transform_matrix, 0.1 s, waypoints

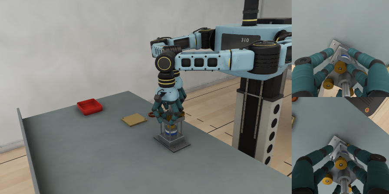R 478 -44 144, 0 0 -100, -56 83 0, 26, tips 19 -21 131, 19 21 131, -19 22 131, -19 -21 131. L 570 36 143, 0 0 -100, 48 -88 0, 26, tips 19 21 131, 19 -21 131, -19 -21 131, -19 21 131. Base. Camera 1025 622 530, -49 -79 -37, -83 55 -6
right matrix: -0.828 -0.561 -0.001 0.478 -0.561 0.828 0.004 -0.044 -0.001 0.003 -1.000 0.144; gripper: 0.026; thumb: 0.019 -0.021 0.131; index: 0.019 0.021 0.131; middle: -0.019 0.022 0.131; ring: -0.019 -0.021 0.131
left matrix: 0.880 0.476 0.004 0.570 0.476 -0.880 0.002 0.036 0.004 0.001 -1.000 0.143; gripper: 0.026; thumb: 0.019 0.021 0.131; index: 0.019 -0.021 0.131; middle: -0.019 -0.021 0.131; ring: -0.019 0.021 0.131
base: 0.000 0.000 0.000

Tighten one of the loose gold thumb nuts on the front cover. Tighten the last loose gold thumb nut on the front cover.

right matrix: -0.194 -0.981 -0.001 0.489 -0.981 0.194 0.003 -0.052 -0.002 0.001 -1.000 0.143; gripper: 0.025; middle: -0.019 0.021 0.131
left matrix: 0.231 0.973 0.002 0.558 0.973 -0.231 0.002 0.045 0.003 0.002 -1.000 0.143; thumb: 0.019 0.020 0.131; ring: -0.019 0.021 0.132
